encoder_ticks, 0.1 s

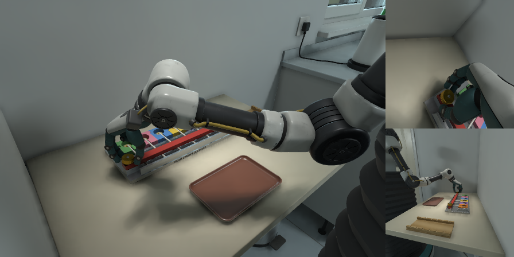R joints 11 12 94 -1 -70 22, 503 -342 55, 0 -1 -100, 94 -35 0, 31, tips 15 24 124, 24 70 125, 6 70 126, -10 40 65, -22 40 58. Torso joints 426. Base. Camera 373 119 425, -4 -85 -53, -100 3 2
2176,2190,3118,2032,1246,2298,31,15,24,124,24,70,125,6,70,126,-10,40,65,-22,40,58,426,0,0,2048

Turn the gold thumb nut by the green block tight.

2173,2292,3129,2328,1270,1991,31,15,23,124,24,70,125,6,70,126,-10,40,65,-22,40,58,426,0,0,2048
